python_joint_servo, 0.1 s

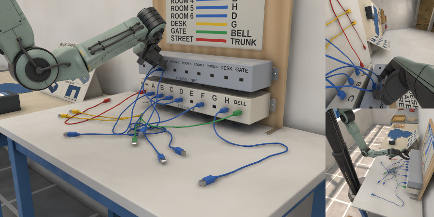R joints 34 16 96 53 -75 -112, 679 -203 187, 73 -22 -65, 39 91 12, 15, tips 20 33 148, 21 80 150, 8 53 87, -14 48 79. Torso joints 757. Base. Camera -422 -690 366, 88 38 -27, 39 -92 -2
arm.servo_j([0.601, 0.282, 1.677, 0.918, -1.309, -1.955])
arm.gripper.move(0.015)
arm.move_thumb(0.020, 0.033, 0.148)
arm.move_index(0.021, 0.080, 0.150)
arm.move_middle(0.008, 0.053, 0.087)
arm.move_ring(-0.014, 0.048, 0.079)
torso.move(0.757)
base.move(0.000, 0.000, 0.000)

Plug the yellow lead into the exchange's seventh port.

arm.servo_j([0.607, 0.277, 1.743, 0.909, -1.350, -1.908])
arm.gripper.move(0.011)
arm.move_thumb(0.020, 0.038, 0.148)
arm.move_index(0.021, 0.077, 0.149)
arm.move_middle(0.008, 0.053, 0.088)
arm.move_ring(-0.014, 0.048, 0.080)
